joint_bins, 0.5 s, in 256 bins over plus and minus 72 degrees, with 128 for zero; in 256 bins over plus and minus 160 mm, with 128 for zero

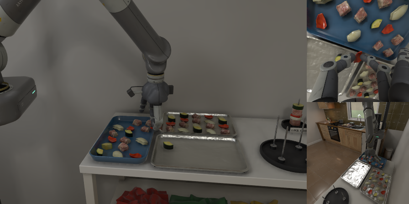R joints 18 40 26 105 -31 45 -88, 593 48 73, -1 8 -100, -6 99 8, 12, tips 0 -19 175, 30 117 164, 0 16 178, -30 117 164. Torso joints 849. Base. Camera 455 -827 491, 14 93 -35, 99 -15 -1

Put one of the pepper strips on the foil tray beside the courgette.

126 138 115 104 134 136 151 0 128 128 128 128 128 128 128 128 128 128 128 128 128 128 128 128
